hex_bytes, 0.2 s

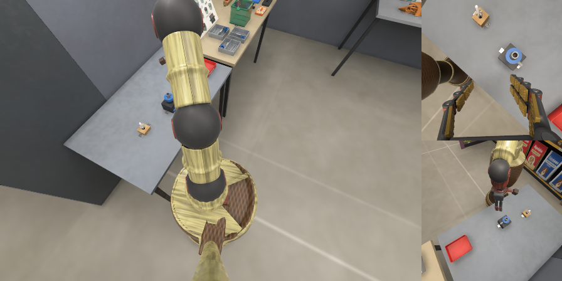R -173 715 702, -11 98 -14, -30 10 95, 90. Camera 936, 0 89 46, 100 0 0

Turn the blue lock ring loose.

98599B8AD7A4731732526
